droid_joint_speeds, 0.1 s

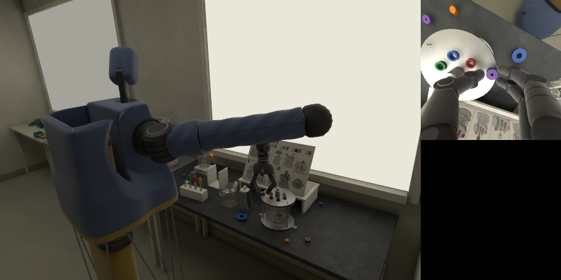R joints 105 53 -118 122 -71 -1 39, 620 -310 191, 0 0 -100, -47 88 0, 25, tips 0 -24 176, 15 23 178, -15 23 178. Torso joints 809. Base. Camera -448 -1109 954, 63 71 -33, 73 -68 -6

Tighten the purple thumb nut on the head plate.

[0.08, -0.02, -0.10, -0.01, 0.06, 0.06, -1.78, 0.83, 0.000, 0.000, 0.000, 0.000, 0.000, 0.000, 0.000, 0.000, 0.000, -0.009, 0.000, 0.000, 0.00]
